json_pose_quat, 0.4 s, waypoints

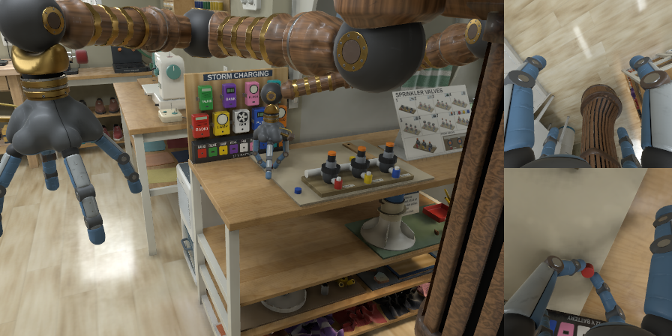R 772 -213 28, 0 0 -100, 72 70 0, 20, tips 0 -20 179, 142 0 161, 0 20 179, -142 0 162. L 376 625 326, -1 0 -100, 100 -1 -1, 195, tips 0 110 179, 110 0 179, 0 -110 179, -110 0 179. Camera -231 768 639, 68 -60 -41, -66 -75 0
{"right": {"position": [0.772, -0.213, 0.028], "rotation": [0.001, 0.390, 0.921, 0.000], "gripper": 0.020, "thumb": [0.000, -0.020, 0.179], "index": [0.142, 0.000, 0.161], "middle": [0.000, 0.020, 0.179], "ring": [-0.142, 0.000, 0.162]}, "left": {"position": [0.376, 0.625, 0.326], "rotation": [0.002, -0.712, -0.703, 0.002], "gripper": 0.195, "thumb": [0.000, 0.110, 0.179], "index": [0.110, 0.000, 0.179], "middle": [0.000, -0.110, 0.179], "ring": [-0.110, 0.000, 0.179]}}

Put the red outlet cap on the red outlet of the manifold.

{"right": {"position": [0.759, -0.217, 0.060], "rotation": [0.003, 0.390, 0.921, -0.001], "gripper": 0.005, "thumb": [0.000, -0.013, 0.175], "index": [0.130, 0.000, 0.170], "middle": [0.000, 0.007, 0.172], "ring": [-0.131, 0.000, 0.170]}, "left": {"position": [0.376, 0.624, 0.327]}}
